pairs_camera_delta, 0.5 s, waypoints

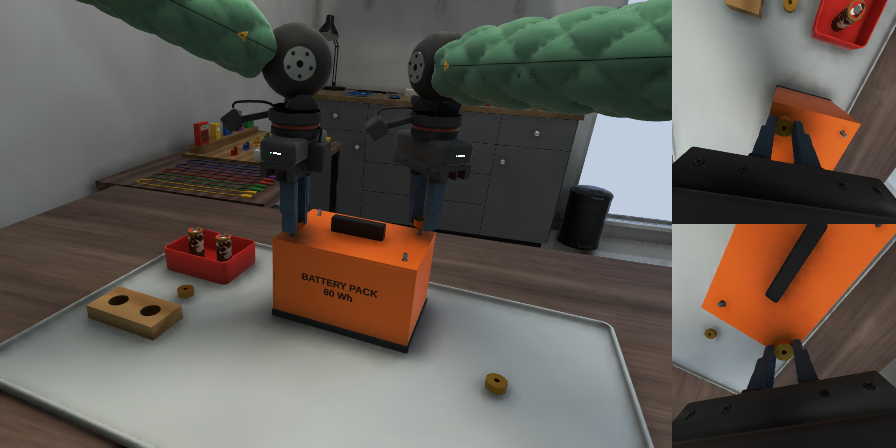R 128 -9 636, -4 92 38, -45 -36 82, 25. L -58 -6 608, -5 92 39, 34 -35 87, 23. Camera 389, 5 -92 -38

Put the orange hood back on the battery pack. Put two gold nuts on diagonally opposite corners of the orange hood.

R: position x=+0 y=+1 z=+0 grip=-11 | L: position x=-2 y=+2 z=+1 rotation rx=-0.7 ry=-0.2 rz=+0.4 grip=-9
